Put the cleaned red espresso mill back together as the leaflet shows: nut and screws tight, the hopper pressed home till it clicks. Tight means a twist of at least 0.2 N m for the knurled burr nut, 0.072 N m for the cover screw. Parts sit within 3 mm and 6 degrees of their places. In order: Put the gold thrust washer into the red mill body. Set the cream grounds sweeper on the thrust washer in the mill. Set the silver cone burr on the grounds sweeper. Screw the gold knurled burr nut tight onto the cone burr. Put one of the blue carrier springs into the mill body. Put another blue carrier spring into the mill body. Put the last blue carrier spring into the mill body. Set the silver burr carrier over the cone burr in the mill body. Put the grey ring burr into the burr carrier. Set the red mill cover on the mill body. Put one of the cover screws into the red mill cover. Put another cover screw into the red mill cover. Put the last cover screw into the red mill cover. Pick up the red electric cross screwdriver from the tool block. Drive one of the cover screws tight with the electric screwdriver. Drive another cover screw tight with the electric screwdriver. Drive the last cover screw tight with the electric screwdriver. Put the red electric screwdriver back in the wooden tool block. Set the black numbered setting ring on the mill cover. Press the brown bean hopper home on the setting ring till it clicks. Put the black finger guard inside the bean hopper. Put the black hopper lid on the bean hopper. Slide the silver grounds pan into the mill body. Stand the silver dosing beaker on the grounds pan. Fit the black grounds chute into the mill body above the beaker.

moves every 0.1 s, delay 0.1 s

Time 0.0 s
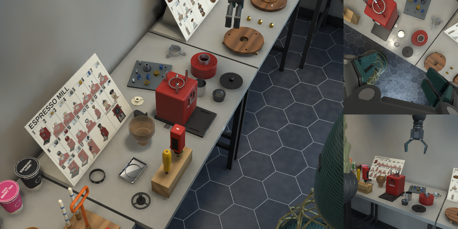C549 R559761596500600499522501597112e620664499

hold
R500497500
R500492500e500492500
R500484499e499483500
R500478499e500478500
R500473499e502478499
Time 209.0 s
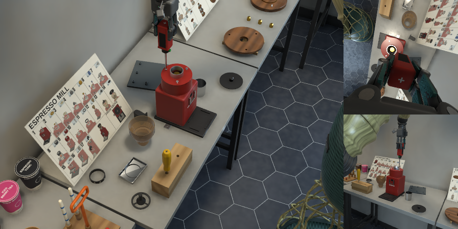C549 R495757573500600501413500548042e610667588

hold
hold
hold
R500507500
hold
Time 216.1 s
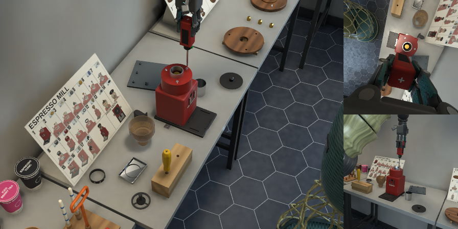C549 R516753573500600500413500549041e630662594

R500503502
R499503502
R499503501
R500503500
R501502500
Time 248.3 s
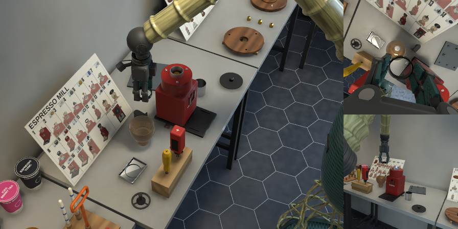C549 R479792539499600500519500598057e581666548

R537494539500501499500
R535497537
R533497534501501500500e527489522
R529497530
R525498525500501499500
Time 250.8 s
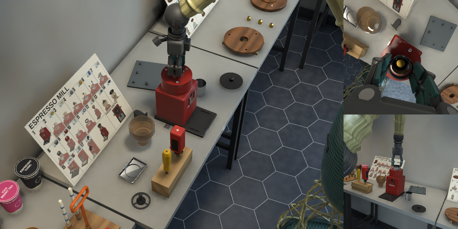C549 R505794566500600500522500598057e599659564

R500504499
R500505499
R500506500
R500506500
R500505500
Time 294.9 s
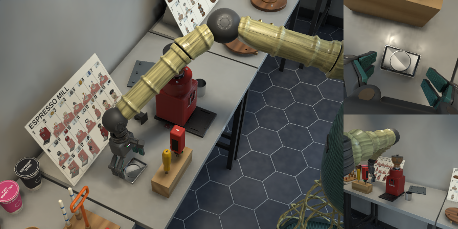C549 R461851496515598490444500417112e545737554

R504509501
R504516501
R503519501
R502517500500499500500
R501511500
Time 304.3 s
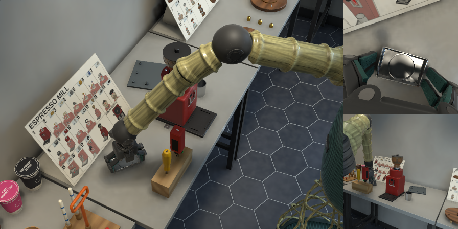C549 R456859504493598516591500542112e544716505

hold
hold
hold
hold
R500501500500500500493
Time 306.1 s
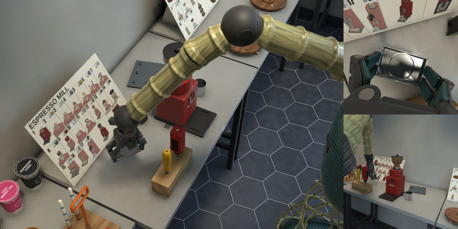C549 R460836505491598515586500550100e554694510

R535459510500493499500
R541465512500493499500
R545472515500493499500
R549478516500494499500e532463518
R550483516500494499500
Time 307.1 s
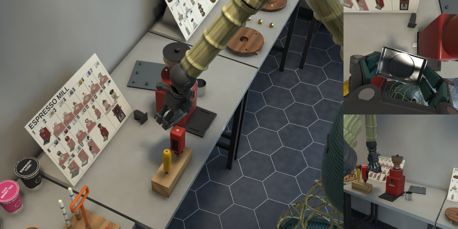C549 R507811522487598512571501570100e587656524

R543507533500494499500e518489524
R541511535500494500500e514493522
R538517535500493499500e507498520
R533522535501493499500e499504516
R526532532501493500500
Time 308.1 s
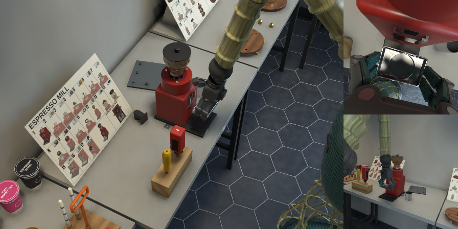C549 R534842552485599508551501586100e576668538

R493528501501496500500
R493522500
R496514501500498500500
R498508501
hold
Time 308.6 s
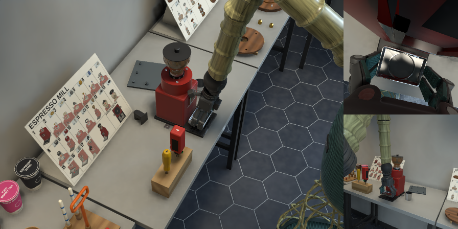C549 R531852553485599508546500589100e567678536

R500500499
hold
hold
hold
hold
hold
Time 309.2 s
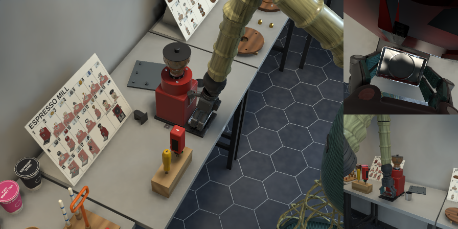C549 R531853553485599508546500589100e566678535

R500500500
R500501499
R500503499
R500504499
R500505499
R500505499500500501500
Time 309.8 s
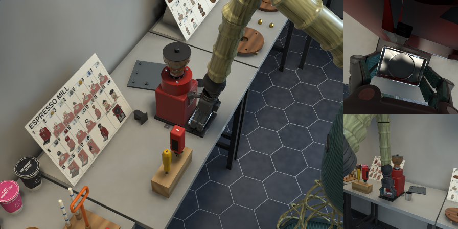C549 R531854553485599508546500589100e565680534

R500503500
R501502500
R500500500
R500499500
hold
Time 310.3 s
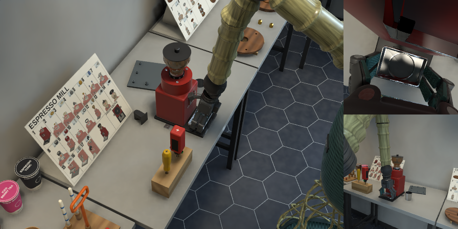C549 R531855553484598508547500589100e564680533

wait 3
R500500500
R500501500
hold
R500502499
hold
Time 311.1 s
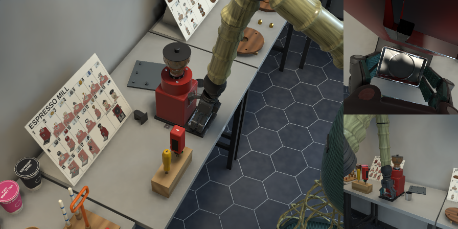C549 R531855553484598508546500589100e564681533

R501502499
R502502500
R502501501
R501501501
R500502501
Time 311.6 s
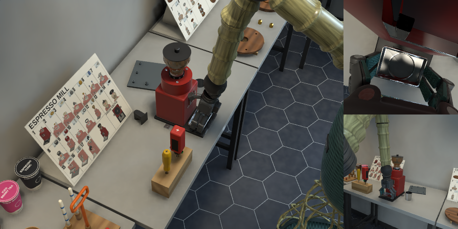C549 R531855553484598508547500588100e564681533

R498502501
R498501500
R498501499
R500502498
R501502498
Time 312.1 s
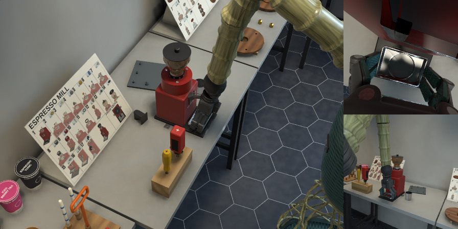C549 R531855553484598508547500588100e564681533

R502501499
R502502500
R501502500
R500501500
hold
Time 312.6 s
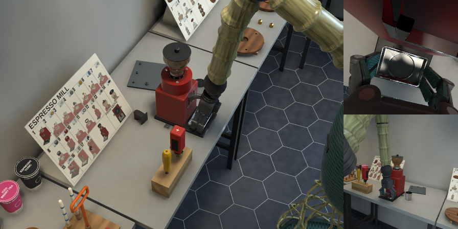C549 R531855553484598508547500589100e564681533

hold
hold
R498502500
hold
R498501499
R499501498
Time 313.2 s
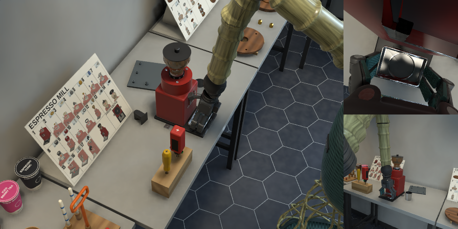C549 R531855553485599508547500589100e564681533

R501502498
R502502499
R502501500
R501501501
R499502502
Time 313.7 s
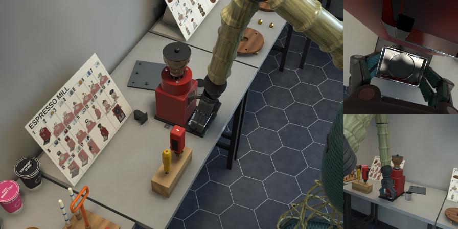C549 R531855553485598508547500588100e564681532

R498502501
R498501499
R498501498
R500502497
R501502498
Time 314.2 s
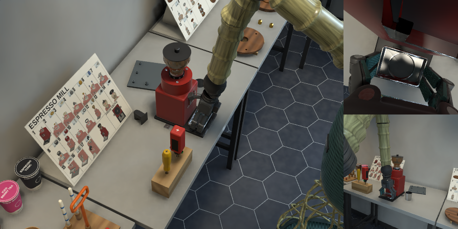C549 R531855553485598508547500588100e564681532

R502502499
R502501501
R501502502
R499502502
R497501500
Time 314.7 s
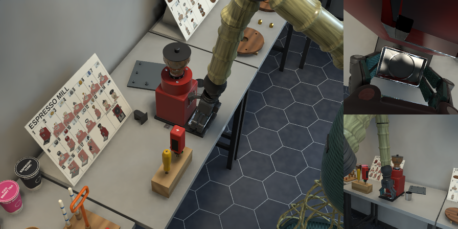C549 R531855553485598508547500588100e564681533

R497502499
R499502499
R501502499
hold
hold
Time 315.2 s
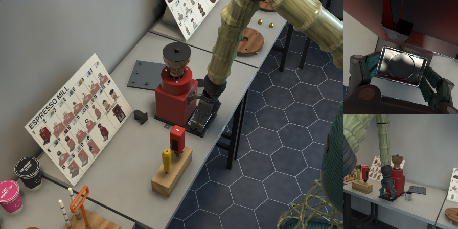C549 R531855553484598508546500589100e564681533

hold
R499501501
R498501501
R498502499
R499501497
R500501497
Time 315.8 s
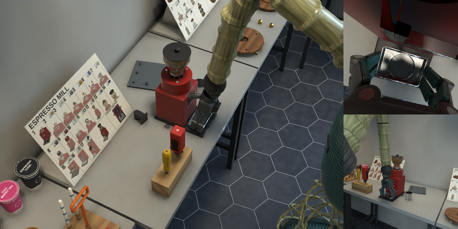C549 R531855553485598508547500588100e564681533

R503501497
R503502499
R503502501
R500501502
R498501502
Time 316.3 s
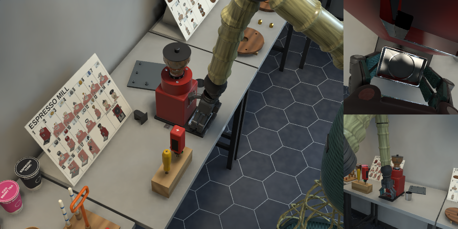C549 R532855553484598508547500588100e564681533

R497501500
R497502498
R499502497
R501501496
R503501498
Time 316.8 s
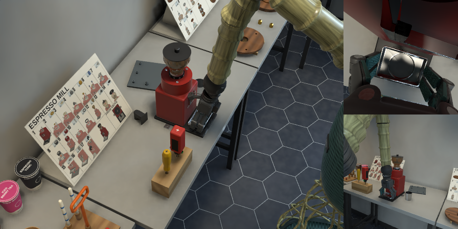C549 R531855553484598508547500588100e564681532

R504502500
R502502502
R500502503
R497501502
R496501500
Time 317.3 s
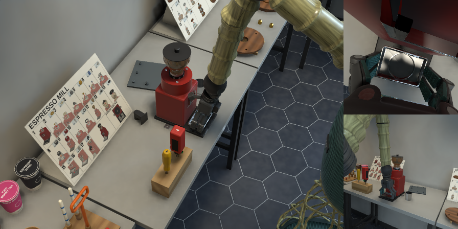C549 R531855553485599508547500588100e564681534

R497502497
R500502495
R503501497
R505501500
R503501501
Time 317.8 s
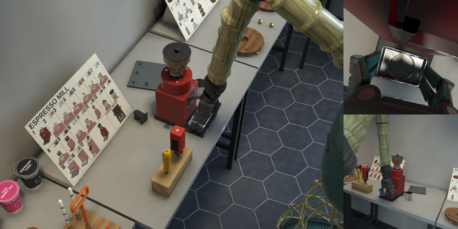C549 R531855552484598508547500588100e564681532

R501502501
R500502501
hold
hold
hold
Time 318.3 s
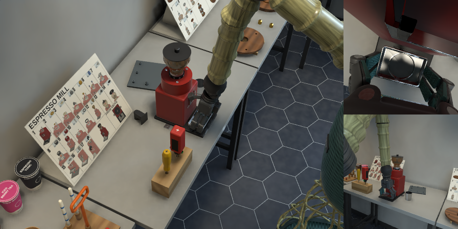C549 R531855552484598508547500588100e564681533

R499502501
hold
R499503500
R500503499
R501502499
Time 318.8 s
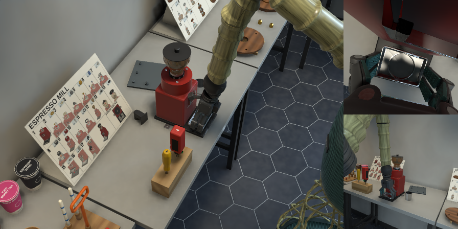C549 R531855552485598508547500588100e564681533

R502502500
R502503501
R501503502
R500503502
R498502501
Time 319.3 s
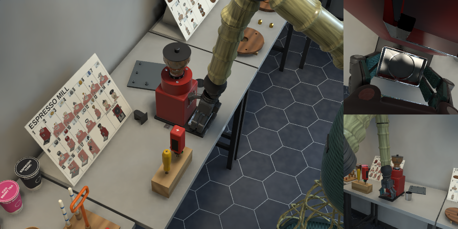C549 R531855553484598508547500588100e564681533

R498502500
R498503499
R500503498
R501502498
R502502500
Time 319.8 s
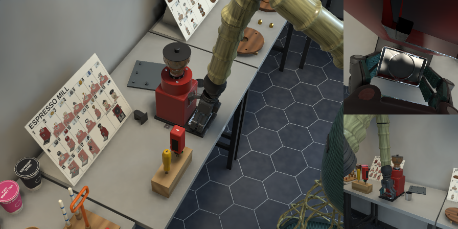C549 R531855553484598508547500588100e564681532

R502503501
R500503502
R499502501
R498502500
R497502499
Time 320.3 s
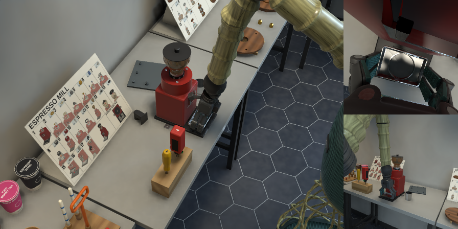C549 R531855553485599508547500588100e564681533

R498503498
R500503497
R502502498
R502502499
R501503500
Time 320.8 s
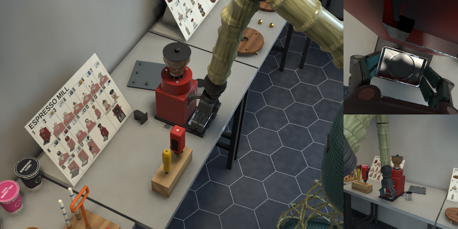C549 R531855553484598509547500588100e564681532

R500503500
hold
hold
R500500500500500500500
R500500500499500500510
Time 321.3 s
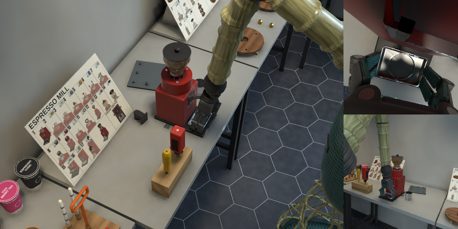C549 R531855553485598509546499589100e564681532

R500500499499500500507
hold
R500497498
hold
R500497498499500501500
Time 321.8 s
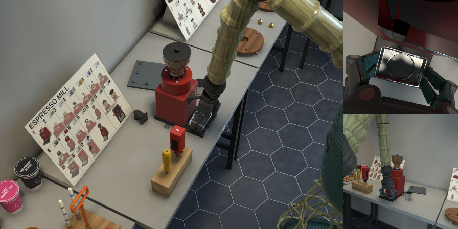C549 R531856553485599509547499588105e564681533

hold
hold
R499498499
hold
R500496499
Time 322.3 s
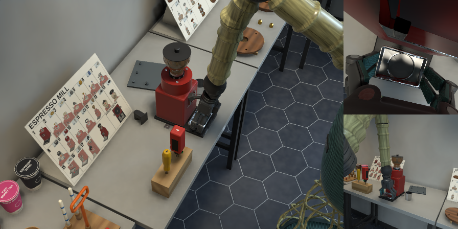C549 R531856553485598509547499588106e564681532

R500494499
R500491499
R499488498
R500485499
R501487500
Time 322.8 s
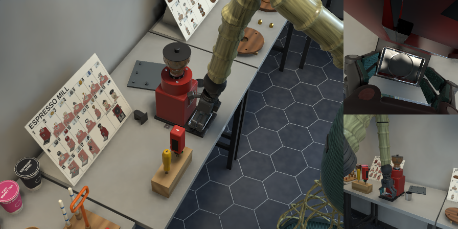C549 R531852553484598509547500588107e567677534

R500492500
hold
hold
hold
hold
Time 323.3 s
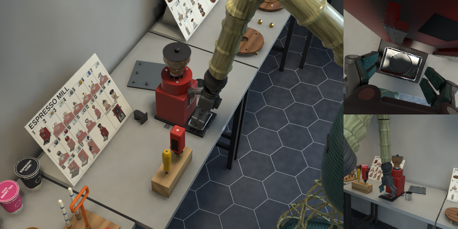C549 R531850553484598508547500588107e569676536

R500499500
R500496500500500500464
R500491500
R500481500
R500469500
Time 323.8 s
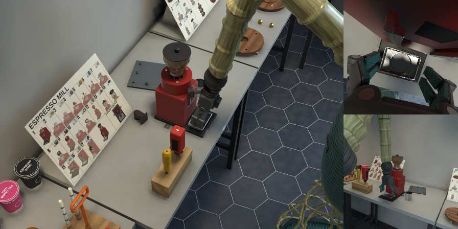C549 R531847553484598508547500589083e572672538

R504458502500500499500
R511452506
R519453514
R529460521
R529467530e553478540
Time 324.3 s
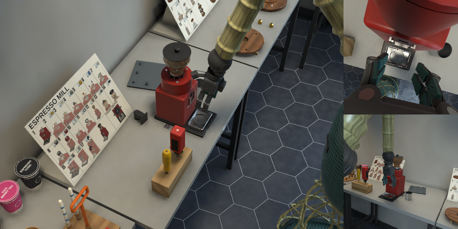C549 R537824557485598508546500589071e597654549

R521470538499501499500e553486549
R507474544499501498500e546496550
R491477547e536505548
R480485548e522513545
R477497548e507520540
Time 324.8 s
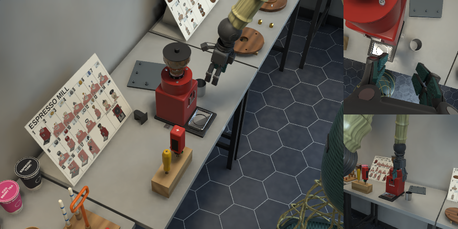C549 R541809579486599507547501588071e619653576

R481516539500500499500
R487535524
R493544510
R497542502501500500500
R500534499
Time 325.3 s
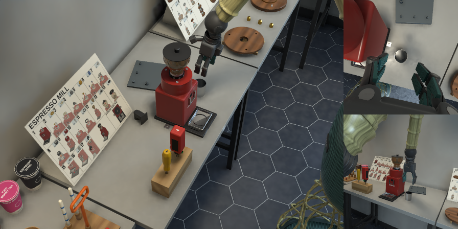C549 R534824594488599506547501588071e607666585

R501528499
R501520500e485511500
R500513500500500500500e491508501
R500506499e495504500
R500502499
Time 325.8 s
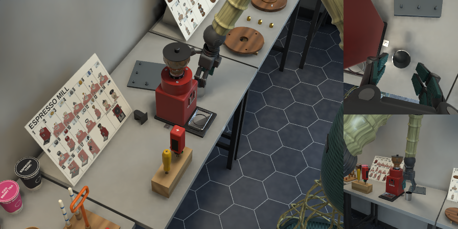C549 R534835594488599506547500588071e599672584

hold
hold
hold
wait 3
R500505499
R499512499
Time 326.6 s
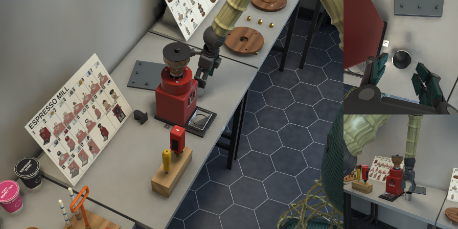C549 R534836594487599506547500588071e598672584

R499520499
R499524500
R500521500
R500513499
R500506499
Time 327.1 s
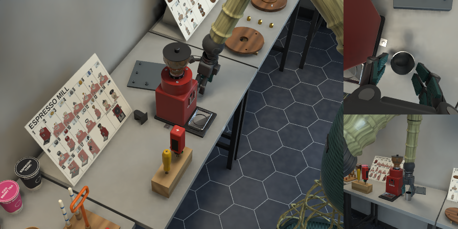C549 R534846594488599506547500588071e589678582

R500501499
hold
R500500500500500500479
R500500500
hold
